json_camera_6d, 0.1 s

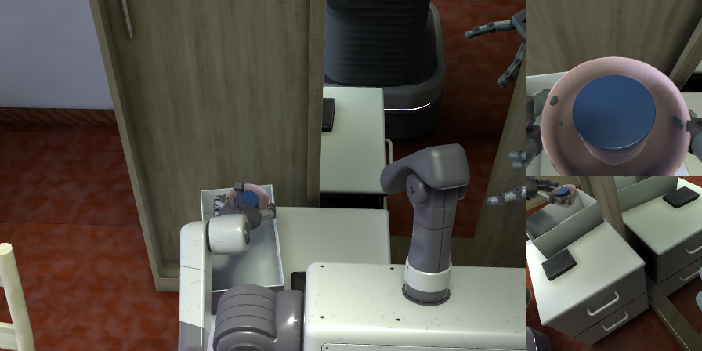R 496 8 1787, -75 10 66, 50 -56 66, 126, tips 0 -75 146, 12 74 147, -12 74 147. L -37 67 1969, 12 -22 97, 99 8 -11, 87, tips 0 55 146, 12 -51 147, -12 -48 147. Camera 1724, -3 -63 -78
{"right": {"position": [0.496, 0.008, 1.787], "rotation": [-0.436, -0.819, -0.373, 0.501, -0.564, 0.656], "gripper": 0.126, "thumb": [0.000, -0.075, 0.146], "index": [0.012, 0.074, 0.147], "middle": [-0.012, 0.074, 0.147]}, "left": {"position": [-0.037, 0.067, 1.969], "rotation": [0.056, -0.972, -0.226, 0.991, 0.082, -0.107], "gripper": 0.087, "thumb": [0.000, 0.055, 0.146], "index": [0.012, -0.051, 0.147], "middle": [-0.012, -0.048, 0.147]}}

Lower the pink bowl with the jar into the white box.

{"right": {"position": [0.496, 0.008, 1.787], "rotation": [-0.436, -0.819, -0.373, 0.501, -0.565, 0.655], "gripper": 0.126, "thumb": [0.000, -0.075, 0.146], "index": [0.012, 0.074, 0.147], "middle": [-0.012, 0.074, 0.147]}, "left": {"position": [-0.051, 0.076, 1.975], "rotation": [0.051, -0.973, -0.225, 0.992, 0.075, -0.101], "gripper": 0.073, "thumb": [0.000, 0.046, 0.147], "index": [0.012, -0.040, 0.147], "middle": [-0.012, -0.041, 0.147]}}
